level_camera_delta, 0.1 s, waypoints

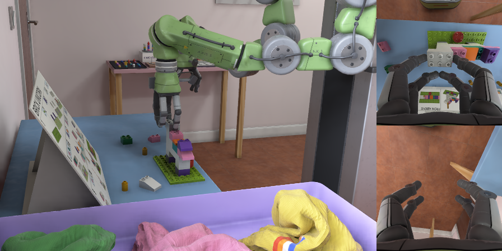R -5 361 1709, 0 100 0, -86 0 -50, 70, tips 18 -43 147, 18 44 147, -18 43 147, -18 -43 146. L -54 340 1142, 1 100 0, 31 0 -95, 45, tips 19 31 146, 18 -30 147, -18 -7 141, -18 7 141. Base. Camera 460, 1 29 96, 100 -3 0

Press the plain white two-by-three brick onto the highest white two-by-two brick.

R500500500500500500499t500500500i500500500r500500500 L500499500501500501507t500506500i500496500m500491501r500509501 B501501500
